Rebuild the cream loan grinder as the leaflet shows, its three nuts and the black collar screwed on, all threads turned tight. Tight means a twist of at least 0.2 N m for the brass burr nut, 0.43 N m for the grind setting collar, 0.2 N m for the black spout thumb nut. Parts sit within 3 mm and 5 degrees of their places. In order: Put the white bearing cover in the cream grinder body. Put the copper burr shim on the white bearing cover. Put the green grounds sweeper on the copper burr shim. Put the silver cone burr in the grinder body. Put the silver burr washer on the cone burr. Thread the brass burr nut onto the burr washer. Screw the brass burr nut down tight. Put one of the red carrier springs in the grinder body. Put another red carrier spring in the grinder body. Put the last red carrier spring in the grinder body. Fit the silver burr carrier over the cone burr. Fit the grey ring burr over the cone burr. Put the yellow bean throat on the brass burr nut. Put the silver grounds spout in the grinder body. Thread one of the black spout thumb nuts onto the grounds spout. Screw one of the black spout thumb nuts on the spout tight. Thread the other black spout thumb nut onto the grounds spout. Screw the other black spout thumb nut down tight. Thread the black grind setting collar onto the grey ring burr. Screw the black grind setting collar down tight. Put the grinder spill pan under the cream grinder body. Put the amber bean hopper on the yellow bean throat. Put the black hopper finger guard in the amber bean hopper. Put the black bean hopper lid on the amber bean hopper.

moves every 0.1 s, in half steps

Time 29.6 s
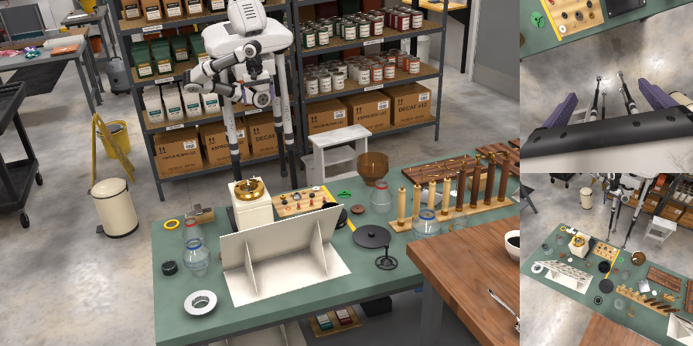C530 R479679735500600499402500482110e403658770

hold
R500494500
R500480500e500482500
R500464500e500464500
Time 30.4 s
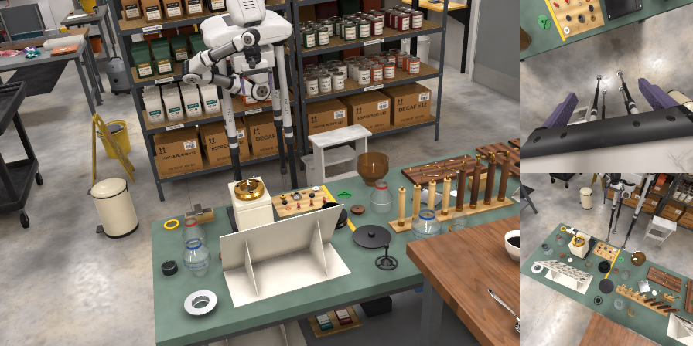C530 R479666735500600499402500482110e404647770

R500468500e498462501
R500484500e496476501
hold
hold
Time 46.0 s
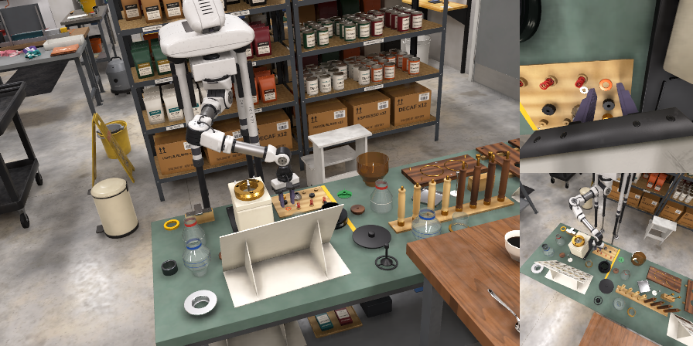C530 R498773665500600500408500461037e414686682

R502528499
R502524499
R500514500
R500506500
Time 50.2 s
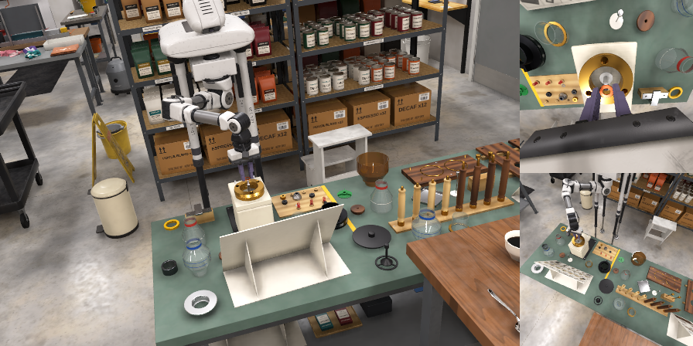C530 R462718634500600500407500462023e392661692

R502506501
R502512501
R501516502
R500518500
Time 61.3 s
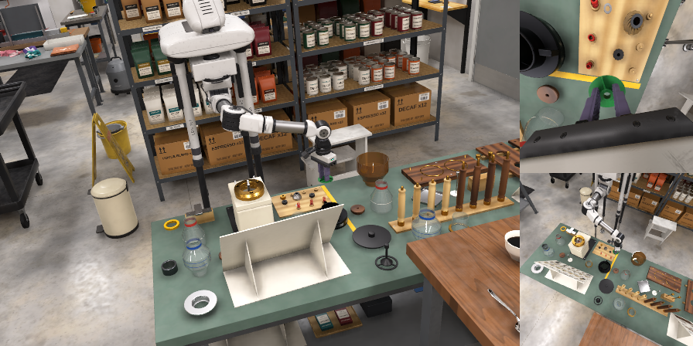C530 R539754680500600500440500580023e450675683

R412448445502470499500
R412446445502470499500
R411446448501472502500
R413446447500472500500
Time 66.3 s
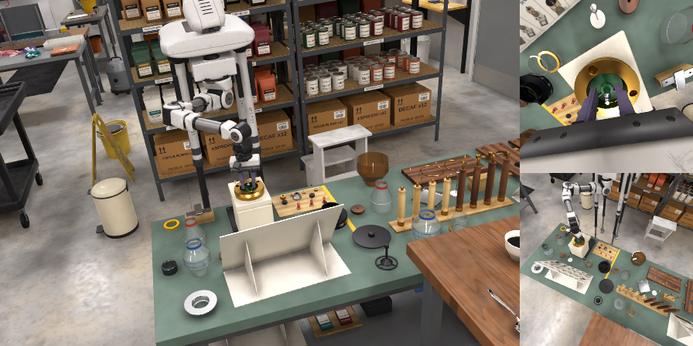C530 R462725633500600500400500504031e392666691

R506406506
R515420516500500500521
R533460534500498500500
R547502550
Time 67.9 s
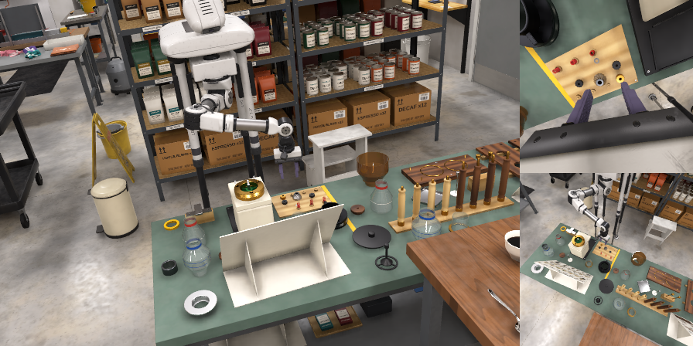C530 R505748679500600500400500496052e416672682

R532576536500498500500
R519576519
R507562508
R501540502
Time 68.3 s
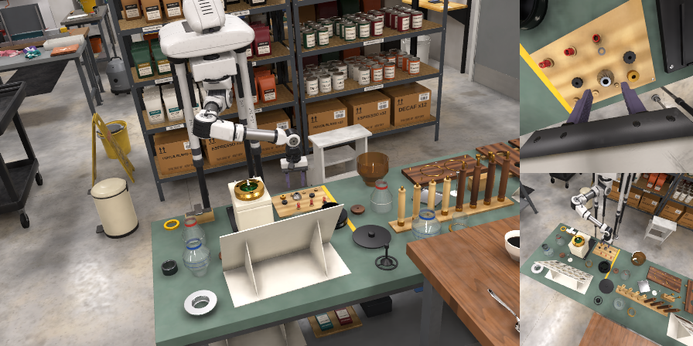C530 R509763684499600500400499496052e423680681

R500520500
hold
hold
hold
R500504500
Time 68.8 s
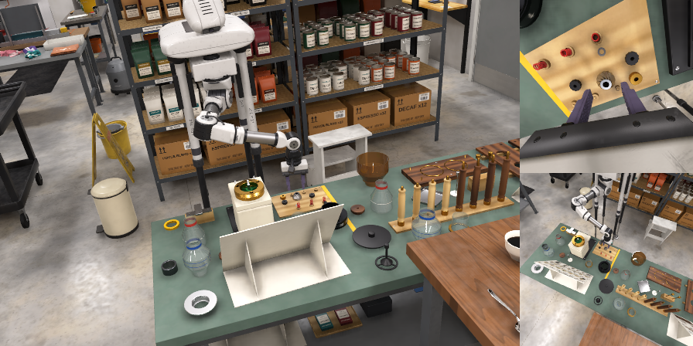C530 R509766684500600500400500496052e423681681

R500512500
R500522500
R500528500
R500530500
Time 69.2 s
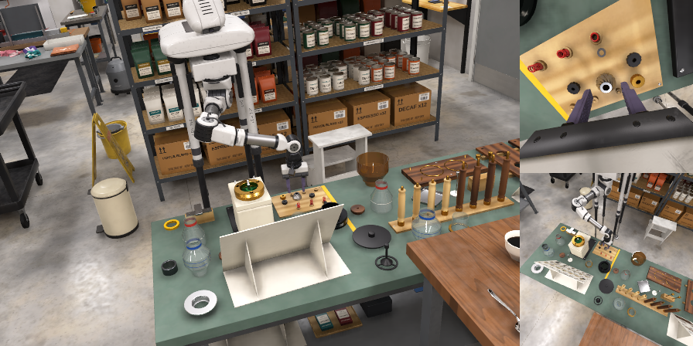C530 R509770684500600500400500496052e424683681

R500528500
R500526500
R500524500
R500520500
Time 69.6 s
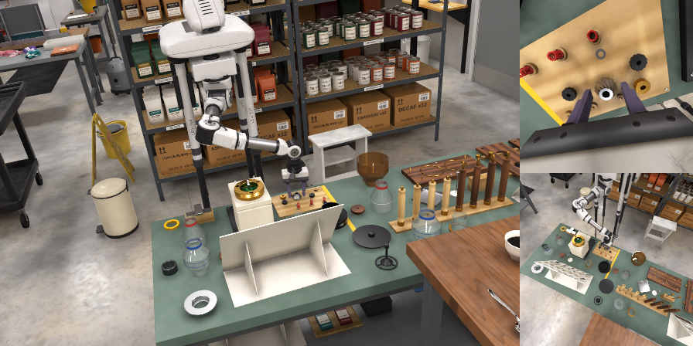C530 R509776684500600500400500496052e425686681

R502512499
hold
R500502500
R498500501500500500460
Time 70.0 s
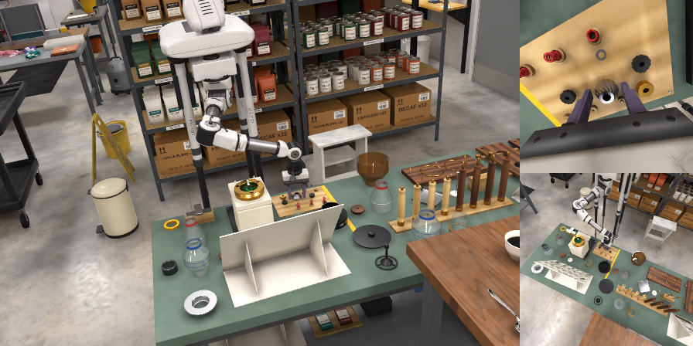C530 R510777684500600500400500496052e425687681

R500500500502500499460
R500500500500500500460
R500500500500500500500
R500500500500500500460
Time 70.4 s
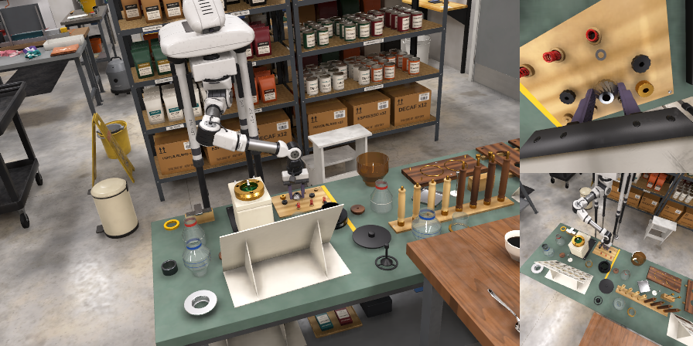C530 R509777684500600500400500496041e425687681

R500500500500500500490
R500500500500500500490
R500500500500500500490
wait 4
R500488500
R499474498
R493452492
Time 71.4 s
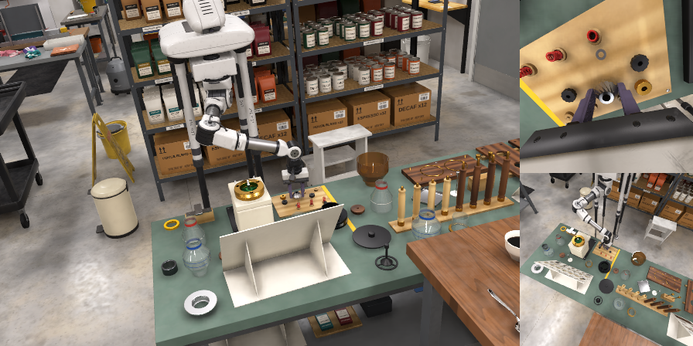C530 R509775684500600500400500496041e424686681

R485434484
R472424469
R460418458
R451416448
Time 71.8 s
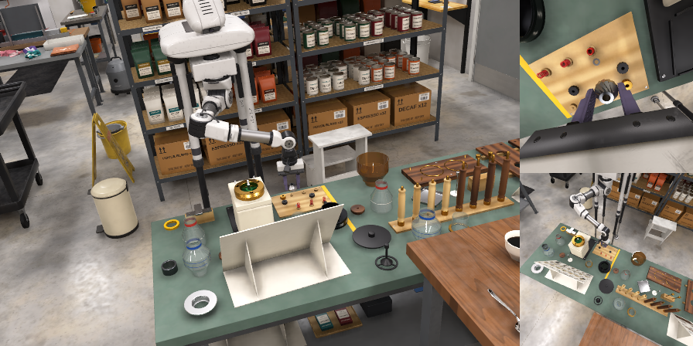C530 R504760678500600500400500495041e417677682

R448418445
R447418443
R447418443
R447418443
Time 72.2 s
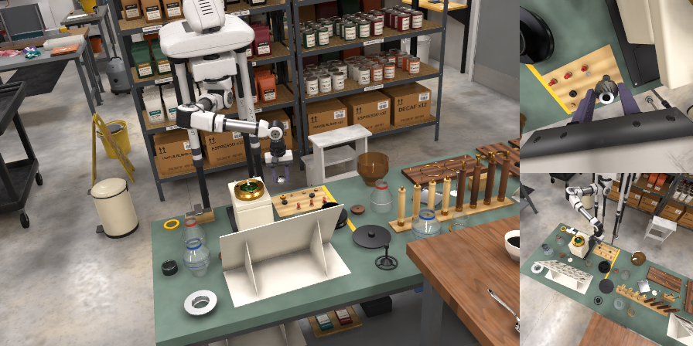C530 R493742666500600500400500496041e405667685

R447418443
R447420443
R444424440
R438430435
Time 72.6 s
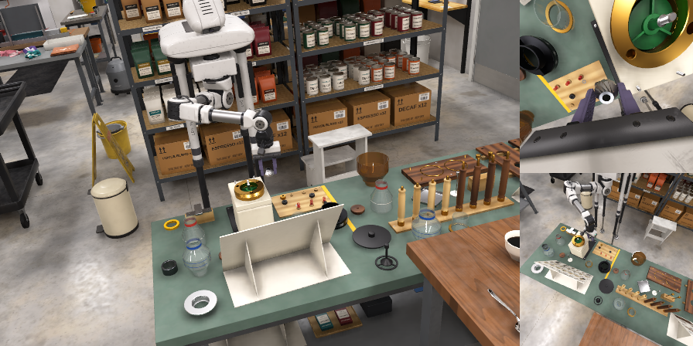C530 R481725654500600500400500495041e398660690

R435438432
R435448432500500500500
R438460433
R448484447
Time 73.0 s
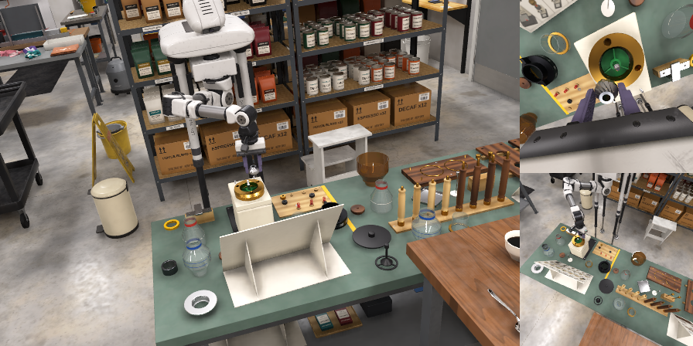C530 R468714640500600500400500495041e394658692

R463506461
R479520479
R493520492
R500512500
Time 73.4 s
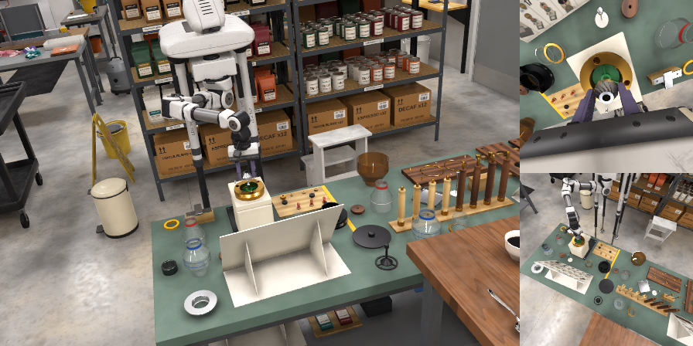C530 R462717635500600500400500495041e392660692

R501504502
hold
hold
R500502500
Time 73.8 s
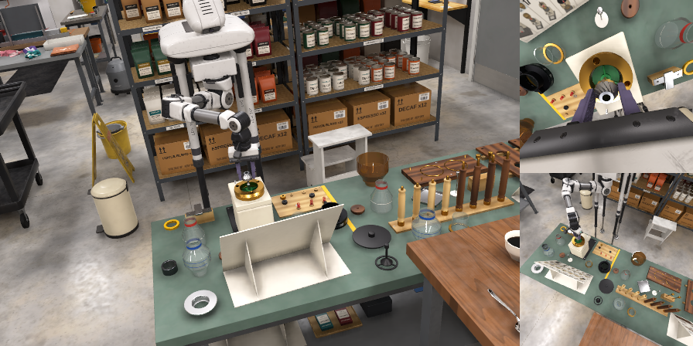C530 R462717635500600500400500495041e392660692

R502504499
R502508499
R500510500
R500516500
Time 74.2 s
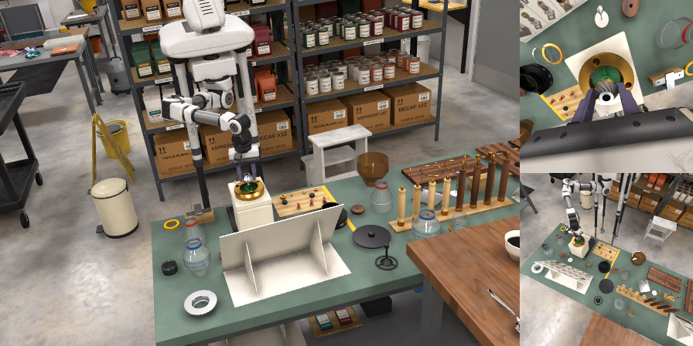C530 R462719635500600500400500495041e392661692

R500520500
R500522500
R500522500
R500524500
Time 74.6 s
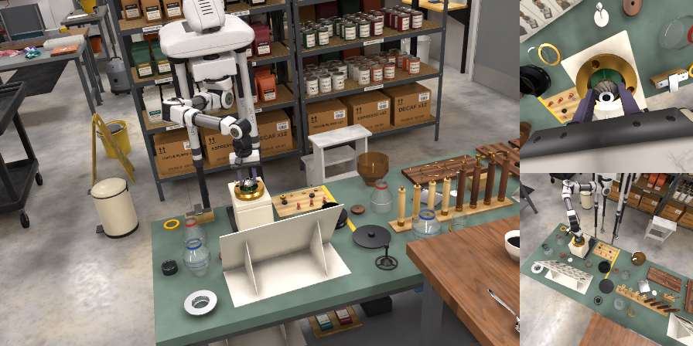C530 R462724635500600500400500495041e392663692

R501526502
R500528500
R501522498
R501514498
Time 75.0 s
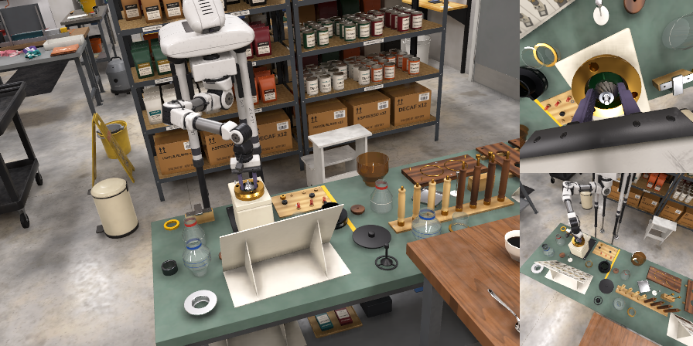C530 R462729635500600500400500496041e392666691

R500506500
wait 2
R500504500500500500510
R500504500500500500506
hold
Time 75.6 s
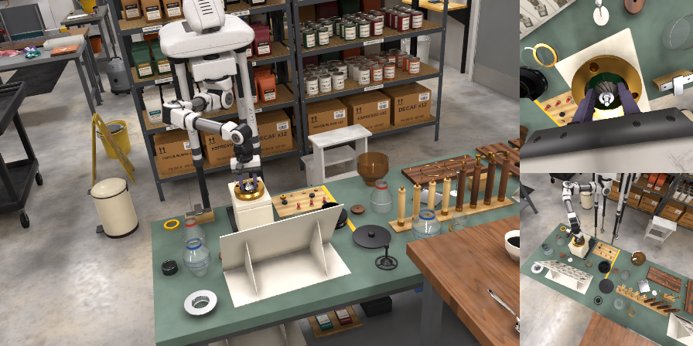C530 R462730635500600500400500496040e392666691

hold
hold
hold
R500490500
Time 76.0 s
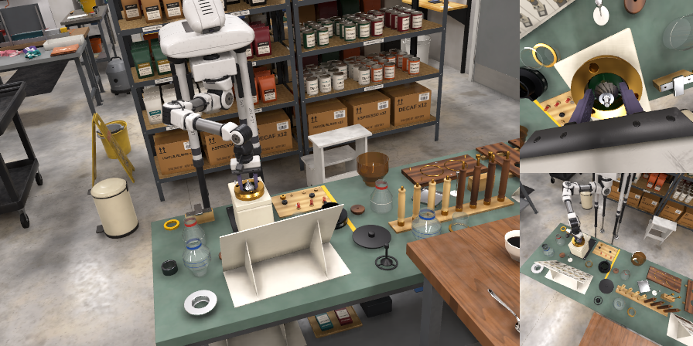C530 R462730635500600500400500496046e392666691

R500476500
R500450500
R502422499
R512416507
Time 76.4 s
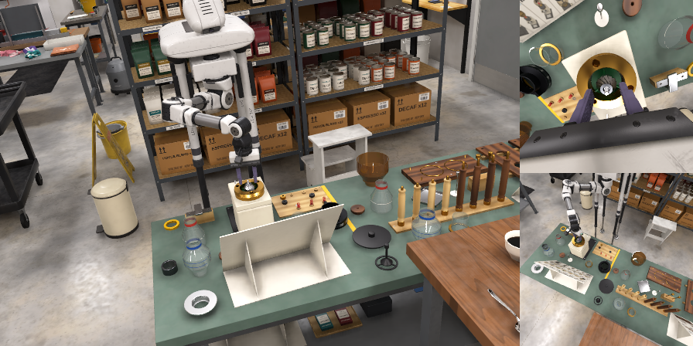C530 R463720635500600500400500496046e392661692

R529434520
R547474536500500500479
R563514548
R571548554
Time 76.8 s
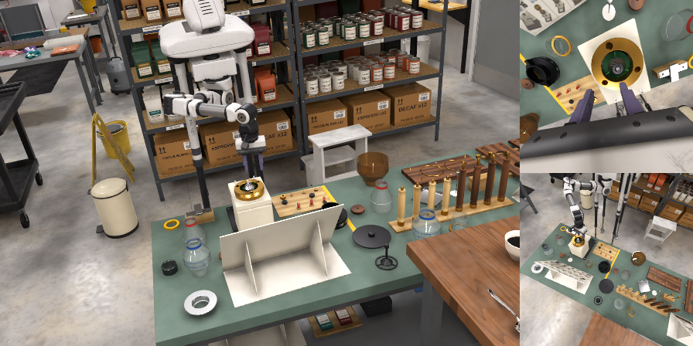C530 R472713642500600500400500495046e396657691

R571566555
R568574552
R565580549
R563584548
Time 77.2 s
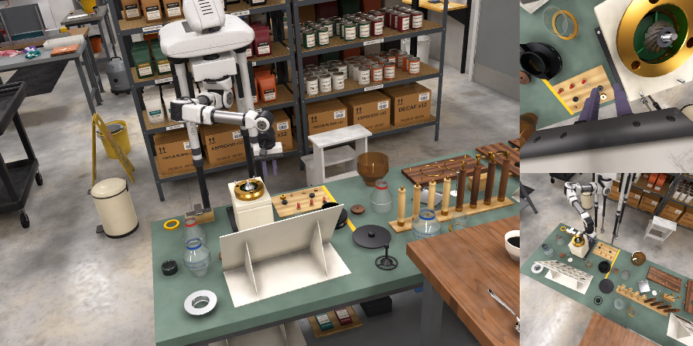C530 R486729652500600500400500496025e403663687

R560584546
R560584546
R560584546
R558584545
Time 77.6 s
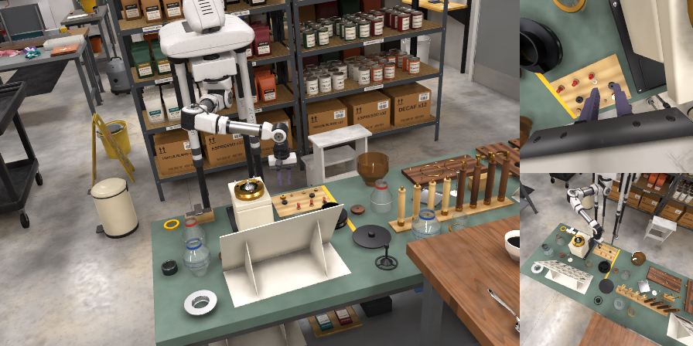C530 R499747662500600500400500496025e413672683

R552584540
R541584531
R527584521
R514570510
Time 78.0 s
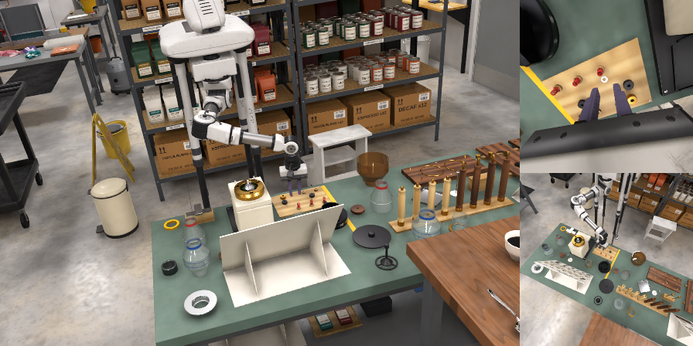C530 R508765669500600500400500496025e422681681

R503550503
R501528502
hold
hold
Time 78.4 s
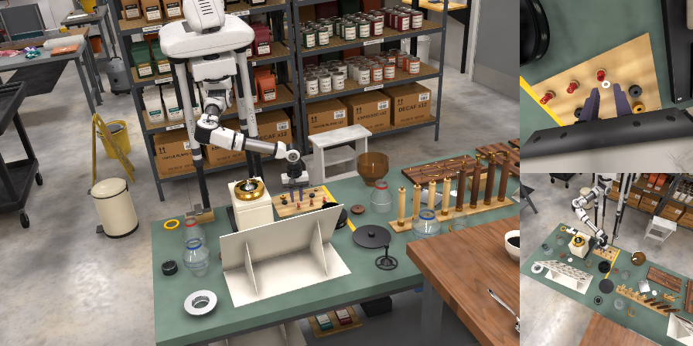C530 R509772669500600500400500496025e423685681

hold
R499506498
R501514498
R501524498
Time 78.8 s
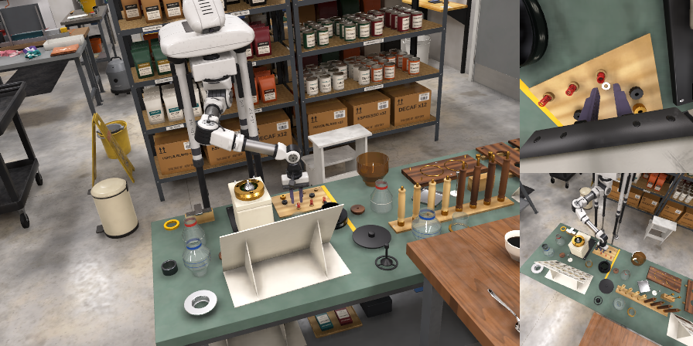C530 R509774669500600500400500496025e423686681

R501528498
R500524500
R500514500
R500506500
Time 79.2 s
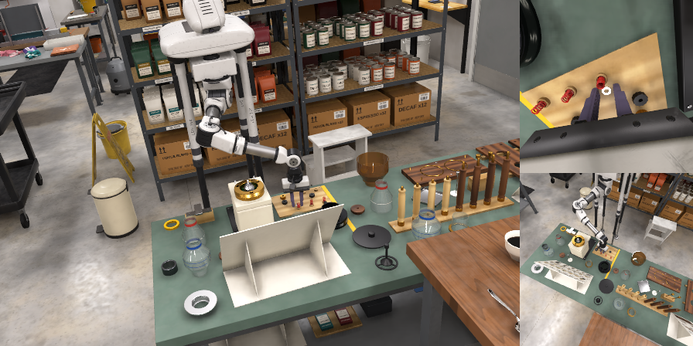C530 R509778669500600500400500496025e424688681

R500504500
hold
R500504500501500502475
hold
hold
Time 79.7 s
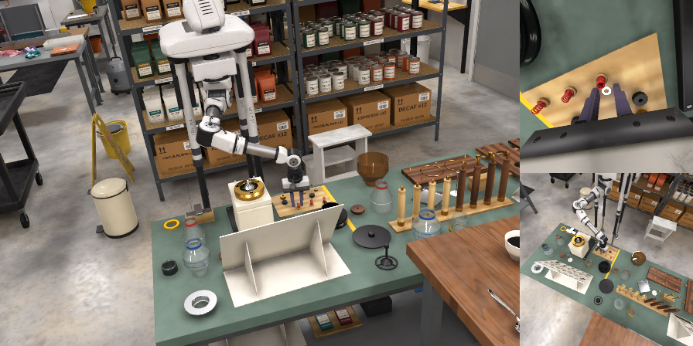C530 R509778669500600500400500496025e425688681

hold
hold
hold
hold
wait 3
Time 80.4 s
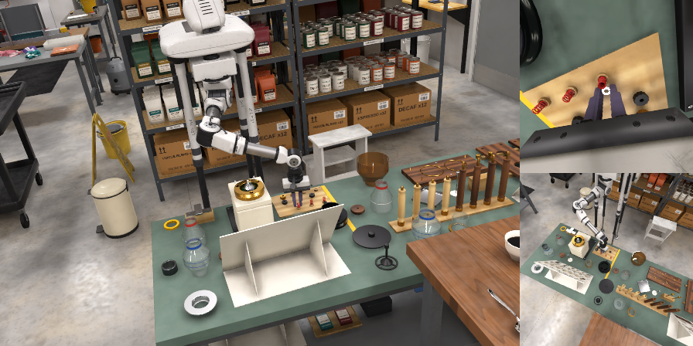C530 R509778669500600500400500495014e425688681

R496494499
R496480499
R494456495
R489436491
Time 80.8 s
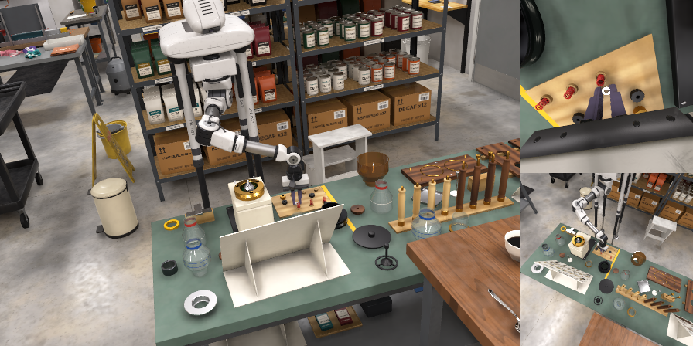C530 R508774669500600500400500496014e424686681

R477422480
R465416473
R454414466
R451414463
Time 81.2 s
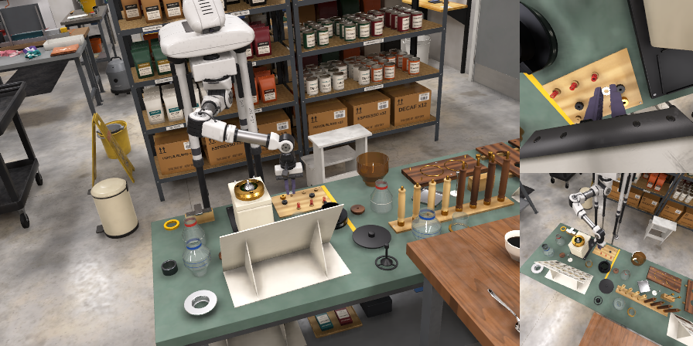C530 R501756663500600500400500496014e416676682

R448416460
R448416460
R447416458
R448416460500500500500
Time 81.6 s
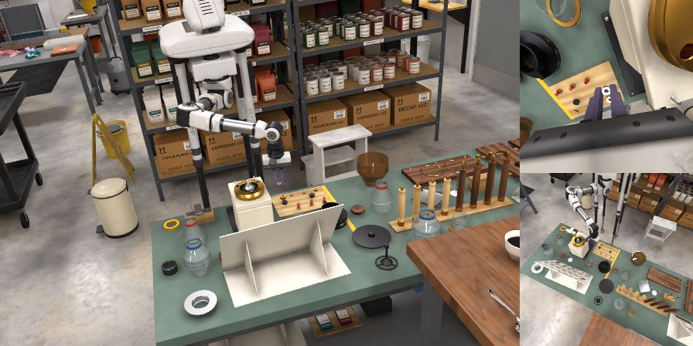C530 R490738655500600500400500496014e406666685

R446418460
R443422457
R440428454
R435436451
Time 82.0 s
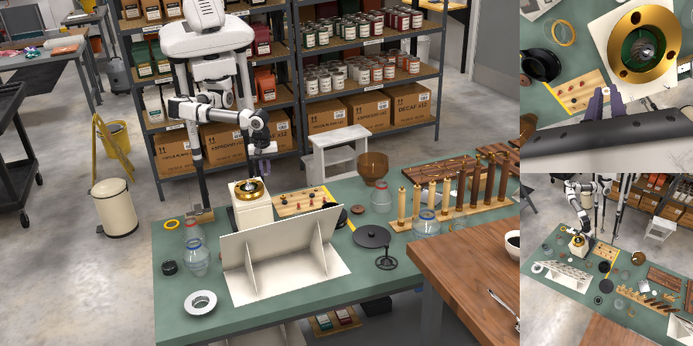C530 R478721646500600500400500495014e399659690

R432452448
R432468450
R446496460
R463518474500500500500
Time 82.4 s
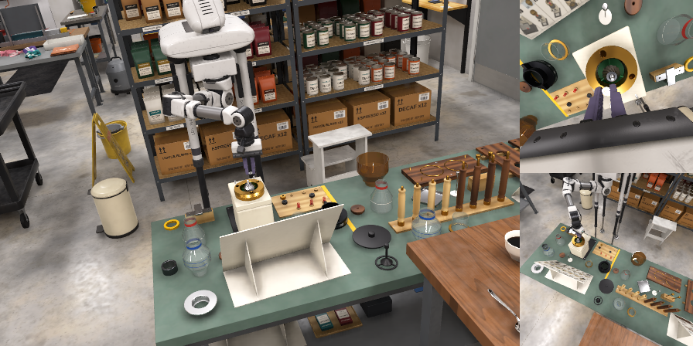C530 R465714636500600500400500496014e394658692

R481528487
R494524494
R499514498
hold
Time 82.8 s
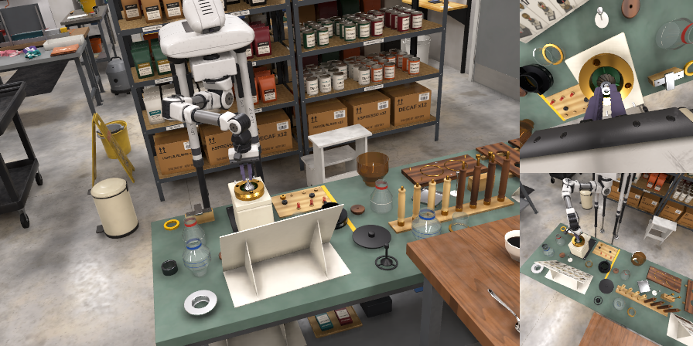C530 R462719634500600500400500495014e393660692

hold
R501502502
R501504502
R501506502
R501506502
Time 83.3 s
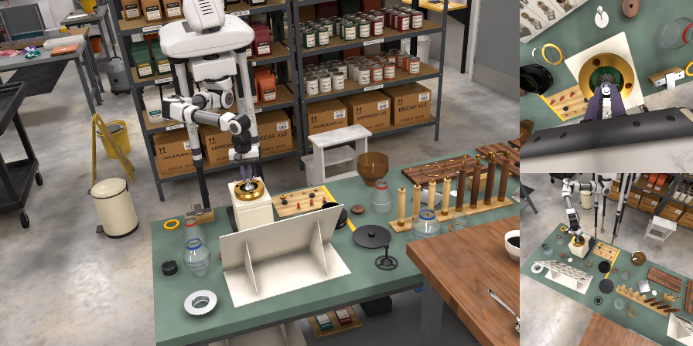C530 R462720634500600500400500495014e392661692

R500506500
R500506500
hold
R500502500
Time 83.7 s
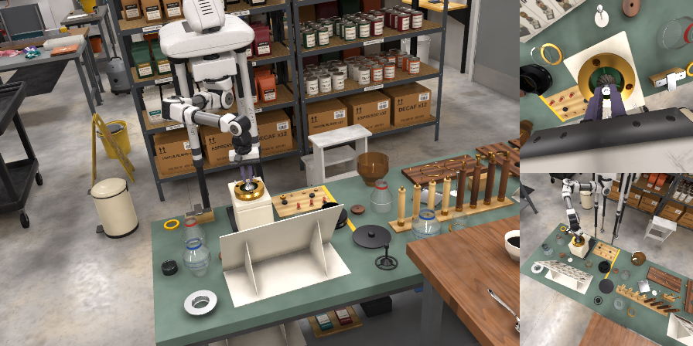C530 R462721635500600500400500495014e392661692

R500502500
hold
hold
hold
R500502500
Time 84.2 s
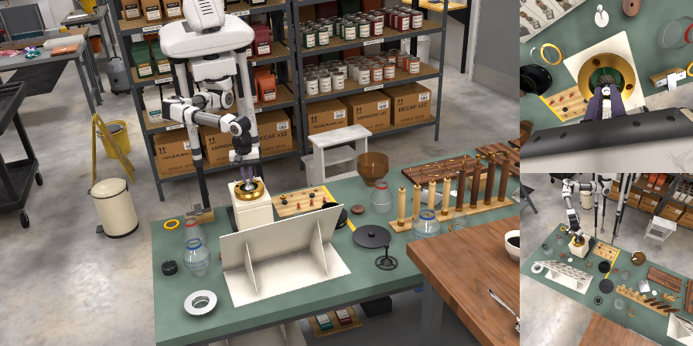C530 R462721635500600500400500495014e392661692

R500506500
R500510500
R500512500
R500510500
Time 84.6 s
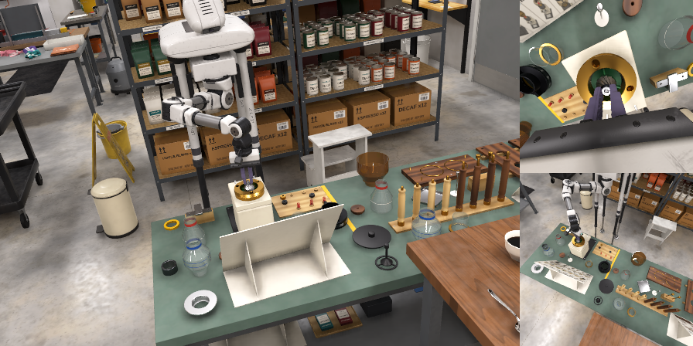C530 R462723635500600500400500495014e392662692

R500508500
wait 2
R500502500500500500510
R500502500500500500509
hold
